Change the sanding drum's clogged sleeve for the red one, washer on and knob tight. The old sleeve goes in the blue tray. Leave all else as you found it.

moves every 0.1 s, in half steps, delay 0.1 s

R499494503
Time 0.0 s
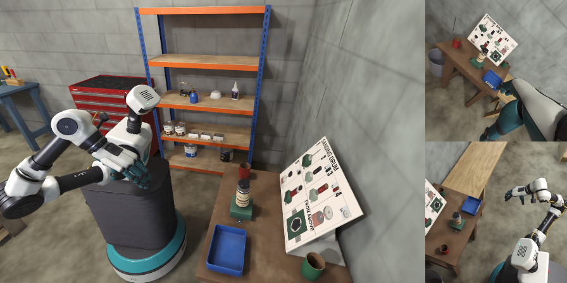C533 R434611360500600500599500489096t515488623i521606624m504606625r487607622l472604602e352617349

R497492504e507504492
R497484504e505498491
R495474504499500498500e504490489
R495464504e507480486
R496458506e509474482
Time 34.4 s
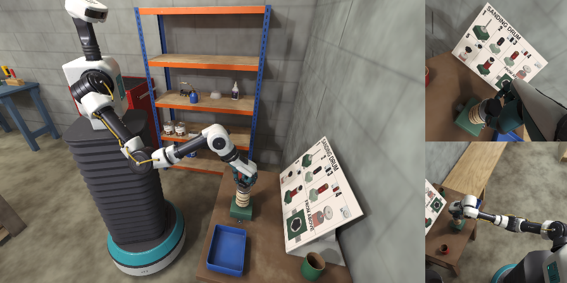C533 R529641386499600499600501503023t518521624i515574625m506544563r490542557l478541552e431619394

R496496500503392501500r500501499
R497496499503396501500t499509498i502488498
R497496499503404501500t500502500i500497500r500500501
R497496499503414501500t501499500i500502500r500499501l500499501
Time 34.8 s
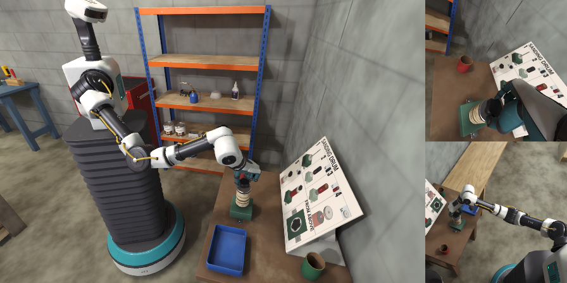C533 R529641386500600499579501561024t517521624i515574626m506545563r490542556l478542551e435612389

R496496500503444501500t500497500i500504500
R496496502503474501500t499493500i500506500m500499502r500499501
Rt497491500i500507500m500499505r500499502l501498503
Rt497494500i500504500m500498507r500499506l501499505
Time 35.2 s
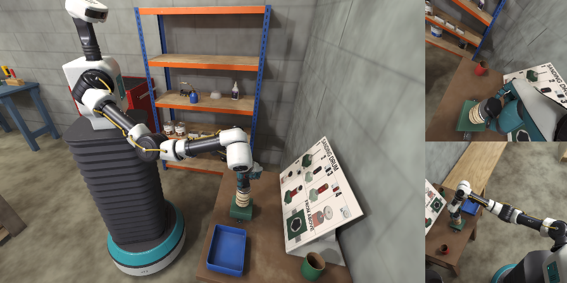C533 R529641385499600500555500583033t517514624i515581626m506544565r490541558l478540553e445601392

Rm500499507r500500504l501499505
Rm500500506r500500503
Rm500501504r500500502l500500502
R497496504m500501503l500500502
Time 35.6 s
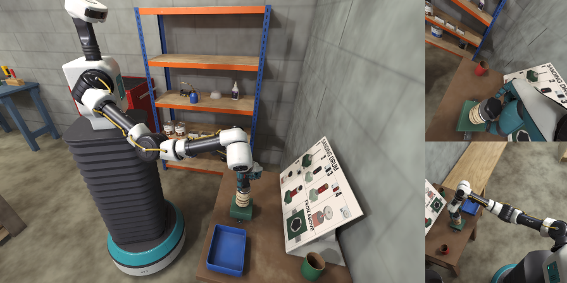C533 R529641385499600500555500583036t515511624i515582626m506543572r490540562l479539557e445601392

Rr500500502
Rr500500502
Rr500500502
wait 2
R498496501498532501500
R498496501498564501500
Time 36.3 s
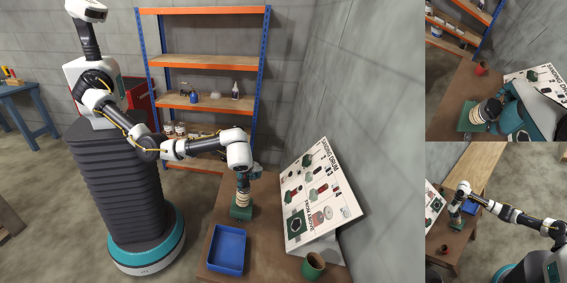C533 R529641386499600500555500583036t515511624i515582626m506544574r490540566l478539559e445601392

R495498503499584498500
R495496503501592497500
R495496504499598498500
R498496505500608500500
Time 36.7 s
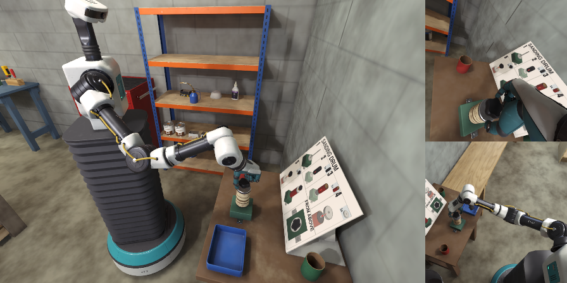C533 R529641385499600500592501539036t515511624i515582626m506544574r490540566l478539559e432615390

R500496504500618500500
R500498504500624500500
R499498503498624501500
R499498503498622501500
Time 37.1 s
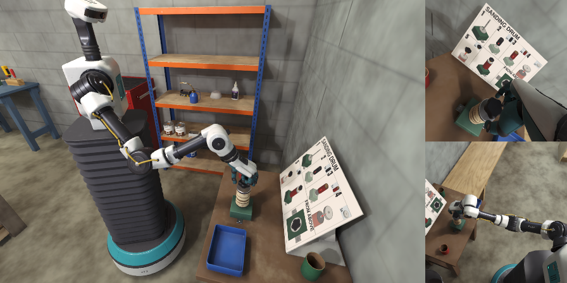C533 R529641386500600501593501462036t515511624i515582626m506544574r490540566l478539559e433623405

R499496503498624501500
R497496504498622501500
R497496504497618504500
R497496504497606504500t500511500i500489500
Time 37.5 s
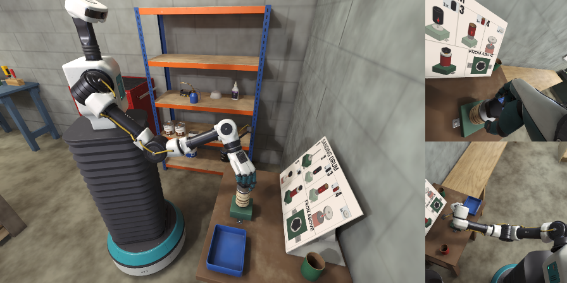C533 R529641386501600501535501407036t515511624i515582626m506544574r490540566l478539559e445615420

R497494504499584503500t500510499i500491499m500500499
R496494502498570501500t500503500i500497500m500499500
R496494502498562501500t500503500i500499500
Rt501510499i501487498m500500499r500500499
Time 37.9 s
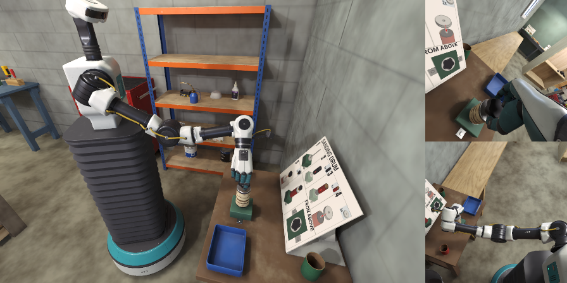C533 R529641385500600500480500402026t515518624i515576625m506543574r490540566l478539559e456600425

R495494504500506500500t502526493i503471492m500500497r500500497l501500498
R495496503502470499500t504537486i506460484
R495496503502444499500t503532489i505464487m500500497r500500497l501501497
R495494503500430500500t501530491i506467489m500500497r500500497
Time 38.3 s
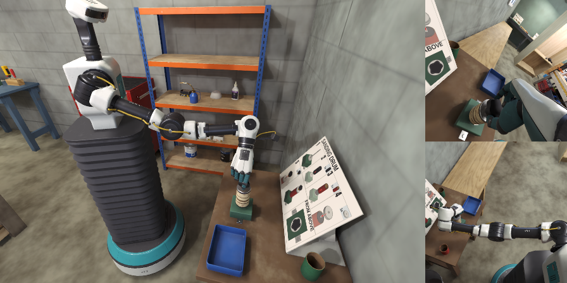C533 R529641385500600500476500403022t516522624i514574625m506543572r490540563l479539558e456600425

R495494503500416500500t498526492i505470491m500500497l500500498
R496496502500398500500t497522494i503474493m500500497r500500497l500500498
R496496502500382500500t499519495i500477494m500500497l500500498
R496496502500376500500t498516496i502480495m500500497r500500497l500501498
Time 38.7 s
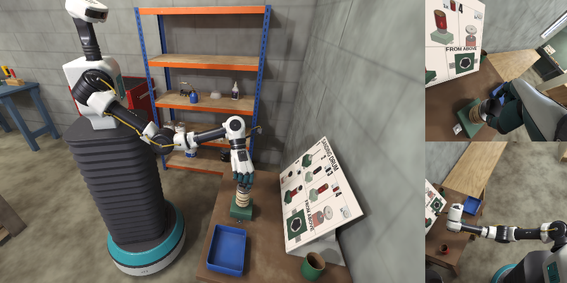C533 R529641386500600500540500408022t517522624i515574625m506543568r491540560l479540555e441619417

R496496502500376500500t498513497i502482496m500500497l500501498
R496496500500376500500t498512498i502484497r499501498l500501498
R496496500502378499500t498514497i502483496m500501498l500501498
R496496500502378499500t498517496i502480496
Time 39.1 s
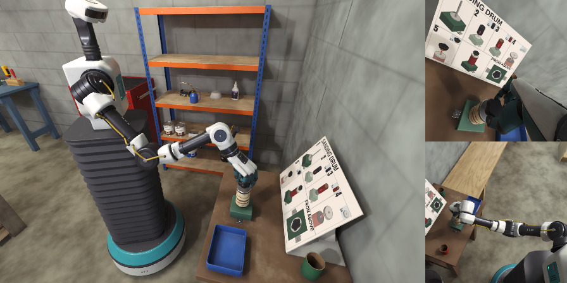C533 R529641386499600499595501468023t517521624i515574625m506543564r490541557l479541552e432622399

R496496500502382499500t498518496i502479495m500501499r500501499
R496496500502388499500m500501499r500502499
R497496499503396501500t498514497i502484497r500501499
R497496499503402501500t499505499i501495499r500499500
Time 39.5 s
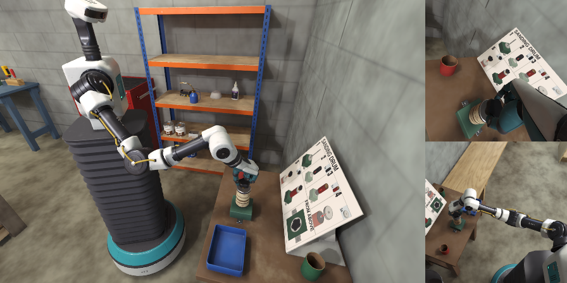C533 R529641386500600499590501544023t517521624i515574625m506545563r490542556l478542551e435612389

R499496498503412501500t500499500i500501500m500499501
R497496499502458499500t500497500i500503500r500499501
R498496501500522500500t499495500i500505500
R494498501500568500500t498492500i500508500m500499505r500500503l500499504
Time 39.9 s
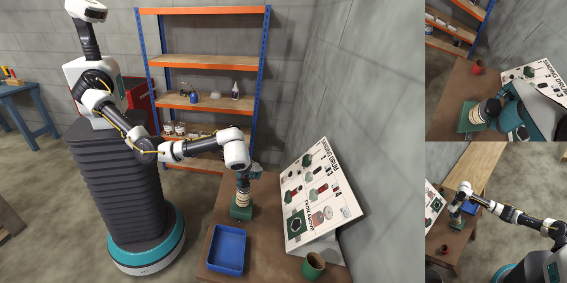C533 R529641386499600500562500579026t518519624i515576625m506544563r490541556l478542551e443604391

R495494503500588500500t498493500i500506500m500499507r500499503l500499503
R495494504500598500500t498496500i500502500m500499507r500499507l501498506
R498496505499604498500t499499500m500500506l500499503
R500498504499614498500l500500503
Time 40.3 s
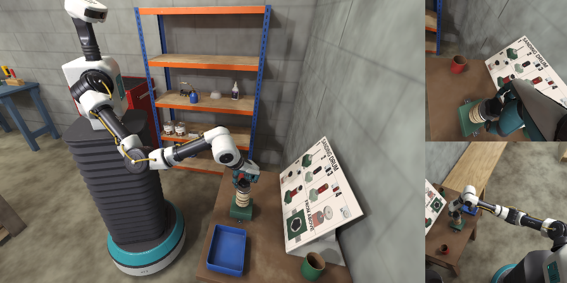C533 R529641385499600500593501536036t516512624i515583625m506543570r490540560l478540555e432615389

R500498504500620500500r500500502l500500502
R499498503500624500500r500500502
R499498503498626501500
R499496503496624502500m500500501r500501501l500500501
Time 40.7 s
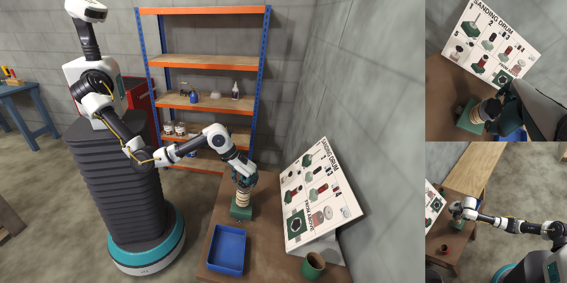C533 R529641386500600501586500450036t515511624i515582625m506543573r490540565l478540558e435623408

R499496503497622504500
R497496504499618503500
R497496504498610501500t500508500i500492500
R497496504498590501500t500506500i501494500
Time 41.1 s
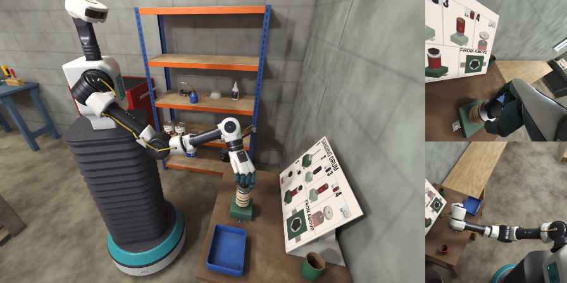C533 R529641386500600501523501403036t515512624i515582625m506543574r490540566l478540559e448613422

R496496502499574503500t500501500i500499500l501499500
R496496502499564503500t500503500i500495500
R496494502498544501500t500503500i499500500
R495494504500514500500
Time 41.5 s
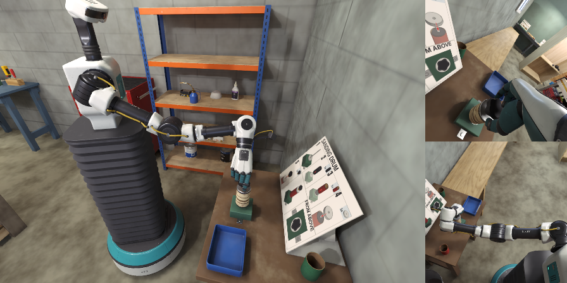C533 R529641385500600500473500404028t515517625i515577626m506543574r490540566l479539559e457597426

R495494504500480500500t500504500i500501500
R495494503500452500500t501511498i502486498m500500499r500500499
R496496502500434500500t502526493i504471492m500500497r500500497l500501498
R496496502500422500500t503537486i506460485l501500497
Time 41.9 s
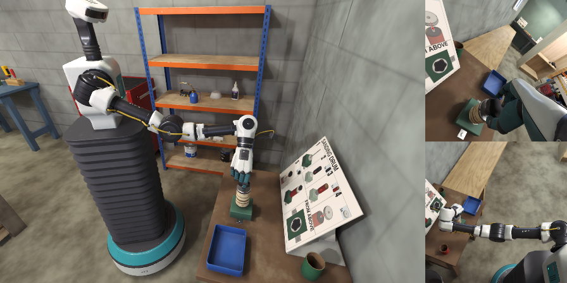C533 R529641386500600500489500401023t517521624i515576626m506543574r490540566l479539559e452607424

R498496501500404500500t501534488i505465488m500500497r500500497
R496496502500386500500t500531489i505467489m500500497r500500497l501500498
R496496502502378499500t500528491i503470491m500500497r500500497l500500498
R498496501502376499500t505525493i495474492m500500497r500500497l500500498
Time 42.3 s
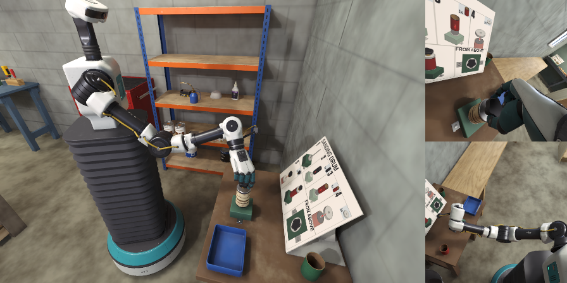C533 R529641386499600500544500410020t513523624i524573626m506543570r490540562l479539556e442618418

R497496499500376500500t504522494i500476493m500500497r500500497l500500498
R496496500502374499500t502519495i501480495m500500497l500501498
R496496502502378499500t499515497i501484497m500500497r500501497l500501498
R498496501502382499500t498512497i501486497m500500497l500501498
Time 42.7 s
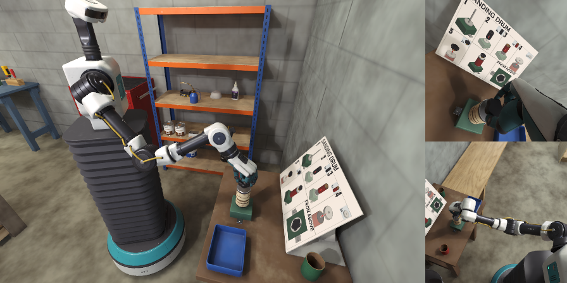C533 R529641386499600499599501483021t518522624i515574625m506543566r491540559l479540553e431620396

R498496501502390499500i502487498m500501498
R497496499503396501500t498510498i502488498
R497496499503400501500t499505499i500495499
R499498498503408501500t501500500i499500500m500499501l500500501
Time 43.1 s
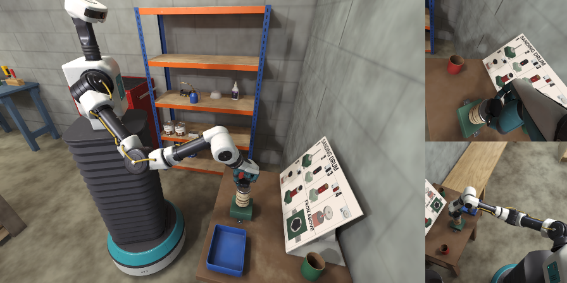C533 R529641386499600499584501554023t518521624i515574625m506544564r491541557l479540552e437610389

R498496501503426501500t500498500i499503500
R496496502503458501500t499496500i500504500
Rt497491500i501509500m500500504r500500503l501499502
R496496502t496491500i501505500m500500506r500499504l501498503
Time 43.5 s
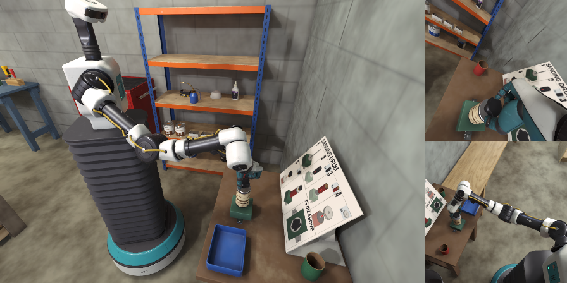C533 R529641386499600500555500584028t519518624i514578625m506543565r491541557l478540552e445601392

Rt497494500m500500506l500499505
Rt498499500m500500506r499500505
R497496504500504500500
R496496502500530500500m500501503r500501503l501500502
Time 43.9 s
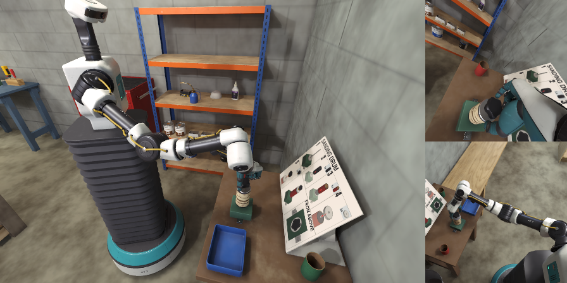C533 R529641386499600500555500584037t516511624i515582625m506543571r490540562l478539557e445601392

R496496502500560500500r500500502l501500502
R494496501499580498500r500500502
R495496504499590498500l500500501
R497496504500598500500
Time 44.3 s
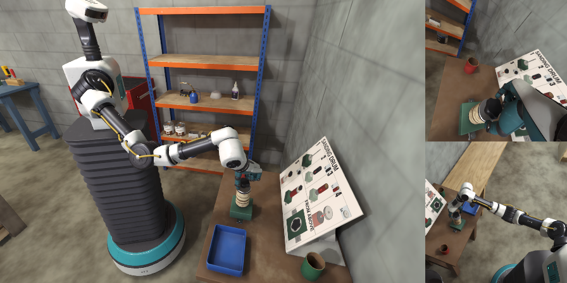C533 R529641385499600500579501561036t515512624i515582625m506544574r490540565l479539559e437610389

R500498504500608500500
R500498504500616500500
R500498504500620500500
R499496503498624501500
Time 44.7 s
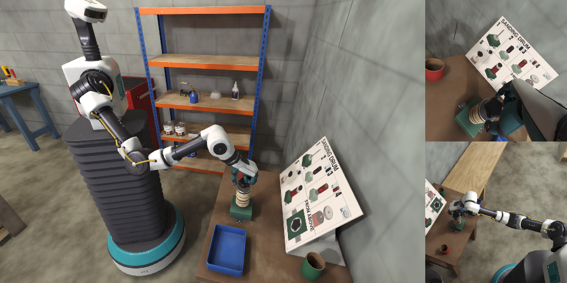C533 R529641386500600501599500485036t515512624i515582625m506544574r490541566l479539560e431622399

R498496501498626501500
R497496504496624502500
R497498504496620502500
R497496504497616504500
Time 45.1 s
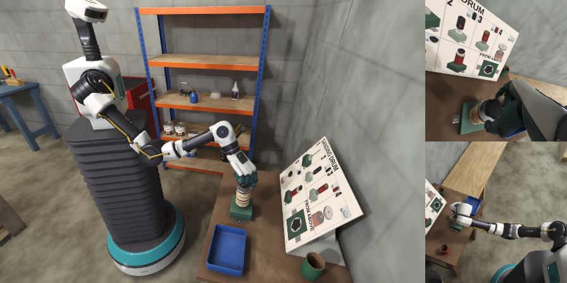C533 R529641386500600501555501416036t515512624i515582625m506544574r490541566l479539560e441619417

R497496504499606503500t500511500i500489500
R497494504499588503500t500504500i500496500
R497496504498572501500i500497500
R496494502498564501500t500503500i500499500
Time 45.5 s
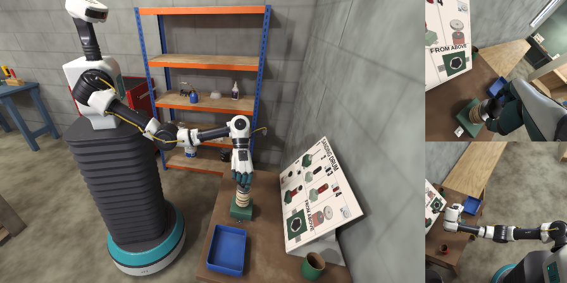C533 R529641386500600500491500400027t515517624i515576625m506544574r490541566l479539560e454604425

R495494503500538500500i500499500
R495494503500508500500i500499500
R496498502500472500500t500501500i500497500
R496496502500446500500t500508498i501489498m500500498r500500499l500500498
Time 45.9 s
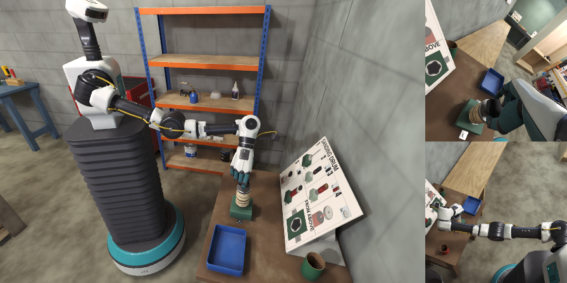C533 R529641386500600500472500404025t516520625i515577626m506544574r490541566l479539560e456600425

R496496502500432500500t501516496i502482496m500500497r500500497l501500497
R495496503500420500500t500519495i502480495m500500497
R496496502500400500500m500500497r500500497l501501497
R496496502500384500500t499519496i502480496m500500497r500500497
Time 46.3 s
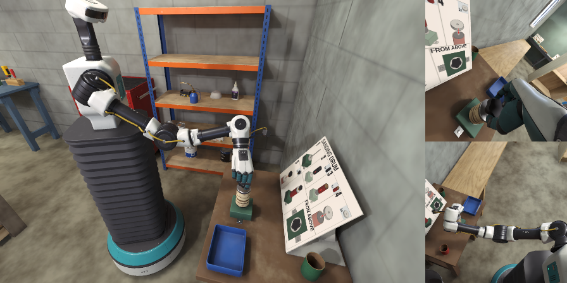C533 R529641386499600500511500401022t517521624i515574625m506544572r490540563l479539557e448612423

R496494500500376500500m500500497l501500498
R496496500502376499500m500500497r500500497l500500498
R496496500502376499500
R498496501502376499500t498517496i503482496m500500497r500501497l500500498
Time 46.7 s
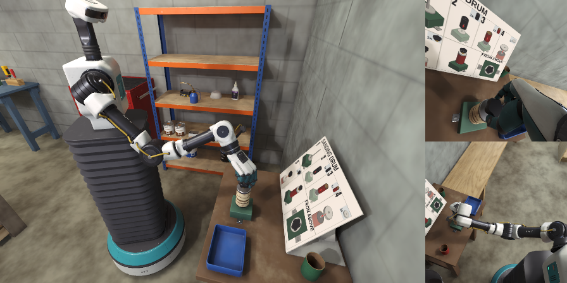C533 R529641386499600500585501447022t517522624i515574625m507544568r490540560l479540554e433623404

R498496501502378499500m500500497r500501497l500501498
R497496499502384499500t497515496i502484496m500500497
R497496499502388499500m500501498r500501498
R498496501503396501500t499513497i501486497l500501499
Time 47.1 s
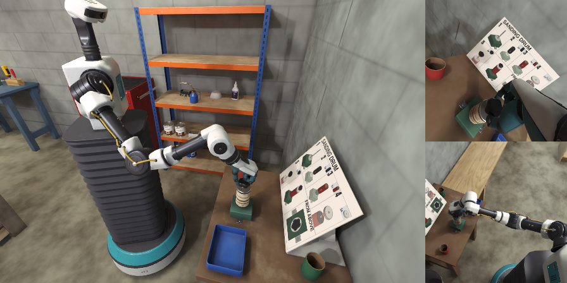C533 R529641386499600499599501517022t516522624i516574625m507544565r490541557l479540552e431618392

R499496498503402501500t500505499i501495499m500500501r500501500l501500500
R499496498503410501500t500499500i500501500r500499501l500499501
R498496501502452499500t500498500i501503500l500499501
R498496501502516499500t498495500i500505500
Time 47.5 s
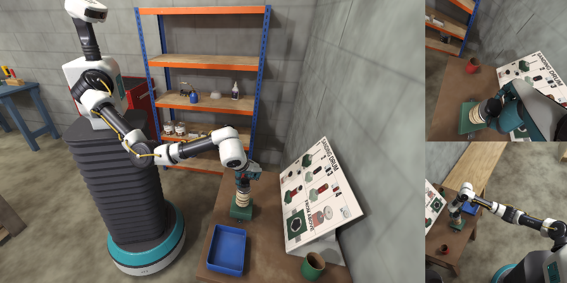C533 R529641386500600499563501578025t518520624i515575625m507544565r490541557l478540552e442604391

R496496502500566500500t497492500i500508500m500499504r500500503l500500502
R495494503500588500500t497492500i499505500m500500506r500499504l500500503
R495494504500596500500t499495500m500500506
R498496505500604500500t500499500m500500505l501498503
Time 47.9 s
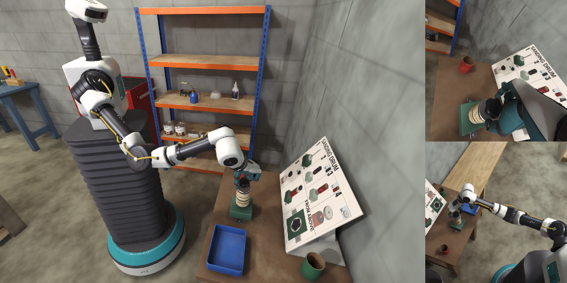C533 R529640385499600499589501545036t515512624i515582625m507544569r490540560l478540554e432614389

R500498504500612500500t500501500m500500504r500500502l501498503
R499498503499620498500l501499503
R499498503499624498500r500500502
R499498503498626501500r500500502
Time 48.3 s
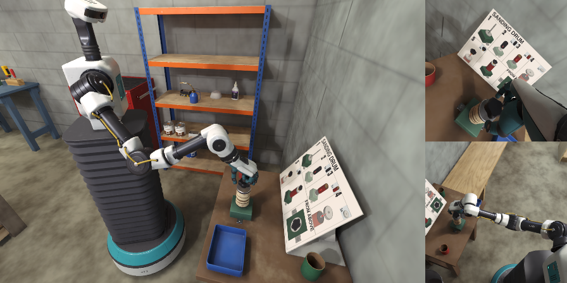C533 R529641386500600501598501481036t515512624i515582625m507544574r491540563l479538558e431621398

R499496503499624503500r500500502l500500501
R499496503499622503500
R497496504496620502500r500500502l500501501
R497496504497610504500t500507500i500493500
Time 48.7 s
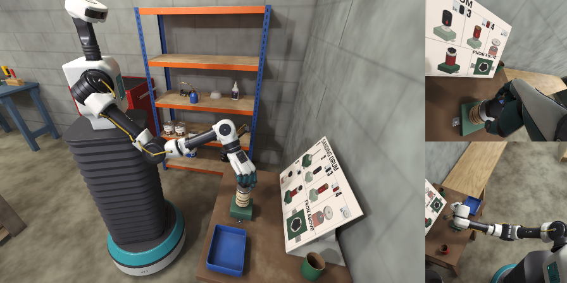C533 R529641386500600501542501409036t515512624i515582625m507544574r491540565l479538559e444617419

R497496504499592503500t500503500i500497500
R496494502498576501500t500509499i501491499m500500498r499501498l500500499
R496496502498566501500t500504500i500496500m499500500r499500500l500499500
R496494502500548500500i500496500m500500501
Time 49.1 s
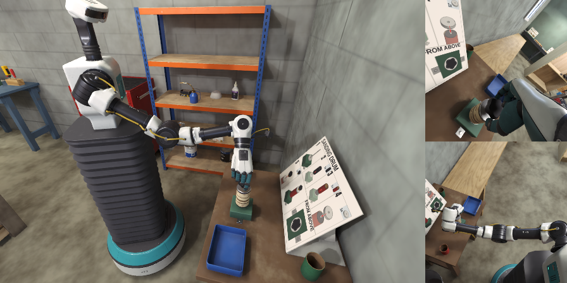C533 R529641386500600500489500401028t515517624i515577625m507544574r490540566l479539559e453605424

R495494504501518502500t500499500i500499500m500500501r500500501l500500501
R495496504500482500500t501507499i501492499m500500499r500501499l500501499
R495494504500452500500t501515497i501484497m500500497r500500497l501500497
R495496503500434500500t501518496i502480496m500500497r500500497l501501497
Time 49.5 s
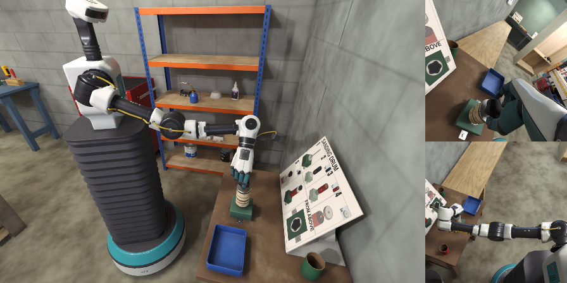C533 R529641386500600500477500403024t516520624i515575625m506544573r490540565l478539559e454603425

R496496502500424500500m500500497r500500497
R496496502500408500500t499518496i503479495m500500497r500500497l501501497
R496496502500390500500m500500497
R496496502500378500500m500500497r500500497l500500498
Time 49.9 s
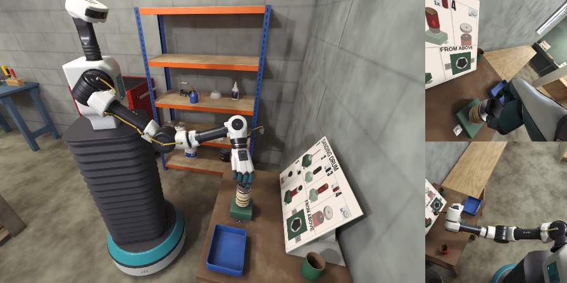C533 R529641386499600500532500405022t517522624i516574625m506544569r490540561l479540555e443618419

R496496502502376499500m500500497r500501497l500500498
R496496502502376499500
R498496501502374499500t499518496m500500497r500501497l500501498
R498496501502378499500
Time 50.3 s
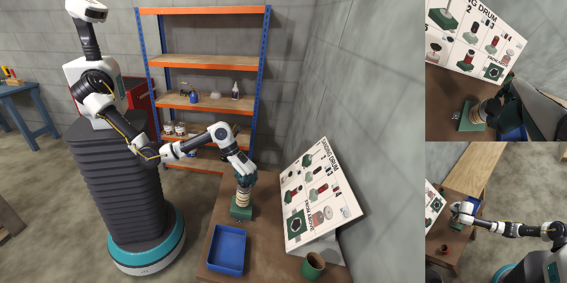C533 R529641386499600500592501461022t516522624i516574625m506544566r490541558l479540553e432622401

R498496501502380499500
R498496501502388499500m500501498r500501499l500501499
R497496499503394501500
R497496499503402501500
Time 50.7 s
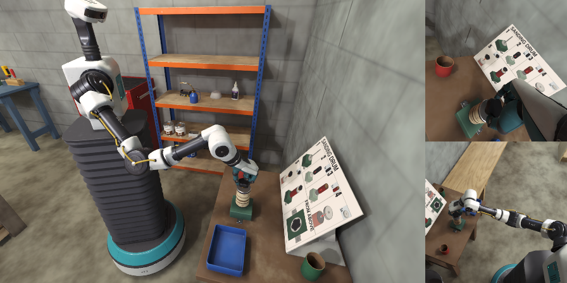C533 R529640386499600499593501538023t516521624i516573625m506544563r490542557l478542552e434613390

R497496499503412501500r499502499
R499496498502420499500
R498496501502442499500
R496496502503470501500
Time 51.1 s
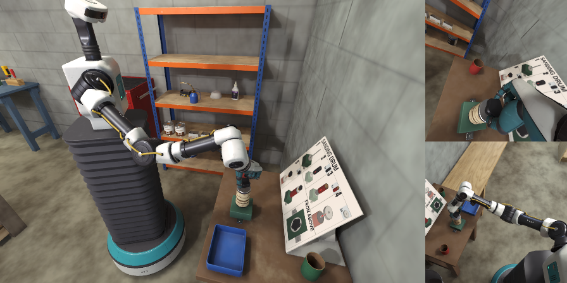C533 R529640386500600499556500583023t516521624i516573625m506545563r490543556l478542551e445601392

R496498502
hold
hold
R498490501500496500500
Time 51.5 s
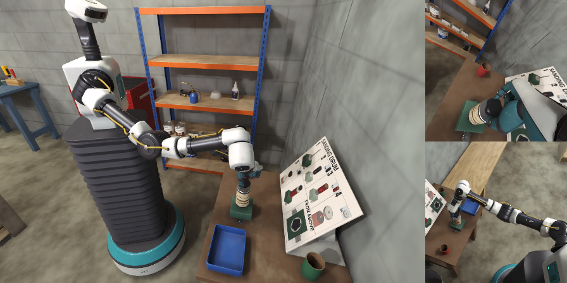C533 R529640386499600500550500586023t516521624i516573625m506545563r489543556l478542551e447599393

R498486501500490500500
R497486504
R495490504500496500500
hold
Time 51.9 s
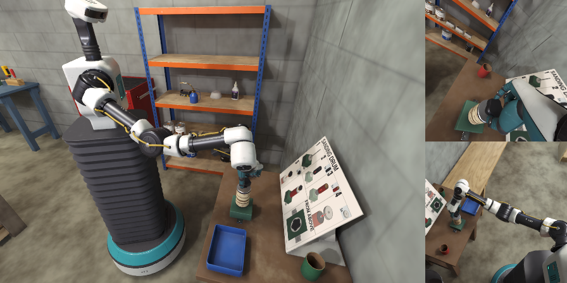C533 R529639386499600500546500589023t515521624i516573625m506545563r489543556l478542551e448597394

R496494502
hold
Rt502519496i501481496
R498490505499502498500
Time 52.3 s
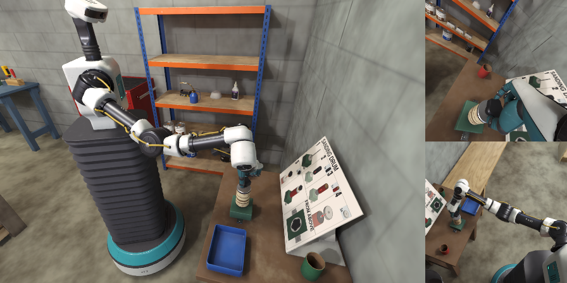C533 R529639386499600500546500589023t515521624i516573625m506545563r489543556l478542551e448597394

R502478508499506498500
R509476520500516500500
R520488537500528500500
R527506552500536500500
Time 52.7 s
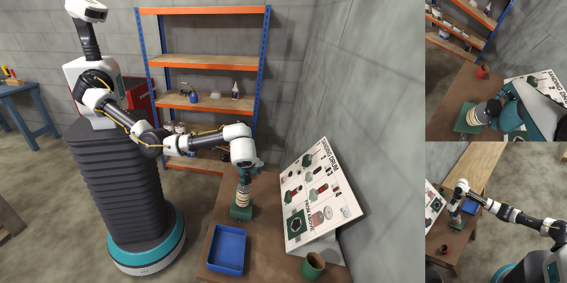C533 R530636387500600500550500586023t515521624i516573625m506545563r489543556l478542551e448598394

R528518553500540500500
R527524552500540500500
R526530550500540500500
R527534547497538499500
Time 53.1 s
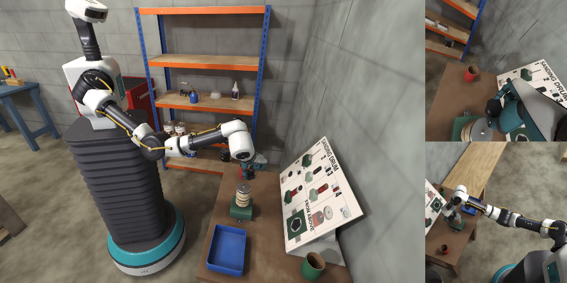C533 R536640398499600501573500569023t515521624i515573625m506545563r489543556l478542551e446607401

R525538543497540499500
R522540541499540498500
R521544539499540498500
R519548535499538498500
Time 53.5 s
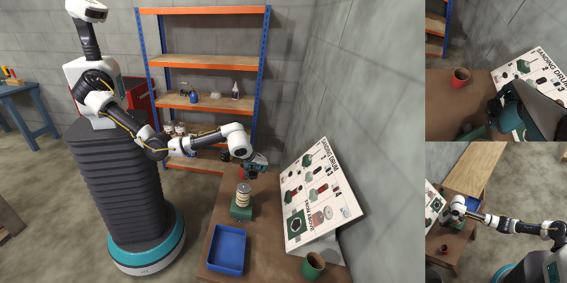C533 R542649406499600500589500546023t515521624i515573625m506545563r489543556l478542551e445613410

R516550534500538500500
R514554529500538500500
R512556525499538498500
R509558520497540499500
